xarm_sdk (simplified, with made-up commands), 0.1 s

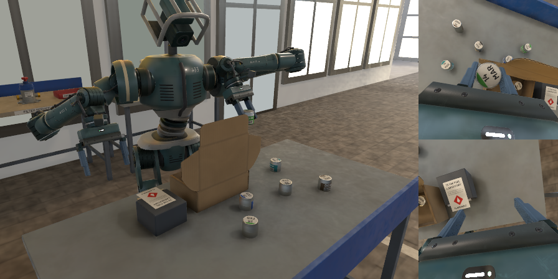R 406 -341 199, 36 8 -93, 25 -97 1, 110. L 363 173 274, 55 20 -81, 34 -94 0, 45. Base. Camera 1292 -418 596, -85 39 -35, 42 91 0
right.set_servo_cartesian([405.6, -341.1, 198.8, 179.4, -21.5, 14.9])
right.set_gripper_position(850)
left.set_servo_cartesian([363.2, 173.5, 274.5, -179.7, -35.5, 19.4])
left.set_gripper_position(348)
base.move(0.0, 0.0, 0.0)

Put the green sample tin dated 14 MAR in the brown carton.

right.set_servo_cartesian([405.5, -341.3, 198.7, 179.4, -21.6, 14.9])
left.set_servo_cartesian([355.9, 120.9, 260.3, -179.7, -35.1, 19.1])
left.set_gripper_position(235)
base.move(-0.1, -0.2, 0.0)
